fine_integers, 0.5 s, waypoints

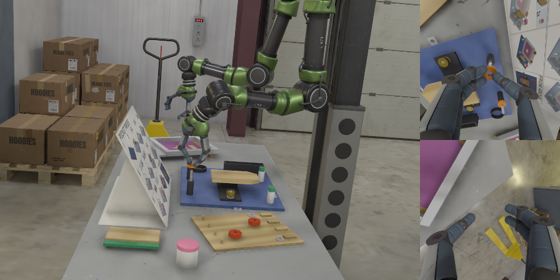R 522 -414 140, 46 -21 -86, 79 -35 51, 52, tips 0 -35 145, 12 34 146, -12 34 147. L 440 318 127, 0 0 -100, 94 -34 0, 8, tips 0 12 145, 12 -13 147, -12 -13 147. Base. Camera 492 1853 587, -6 -97 -24, -100 4 8
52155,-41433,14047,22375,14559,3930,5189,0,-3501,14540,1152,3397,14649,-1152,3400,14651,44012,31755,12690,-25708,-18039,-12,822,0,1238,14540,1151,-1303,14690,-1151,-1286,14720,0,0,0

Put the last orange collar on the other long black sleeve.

52149,-41434,14044,22366,14554,3937,5248,0,-3536,14532,1152,3418,14640,-1151,3454,14653,44281,32357,9526,-25791,-18083,-50,0,0,707,14319,1152,-808,14525,-1152,-752,14535,-1,16,-2
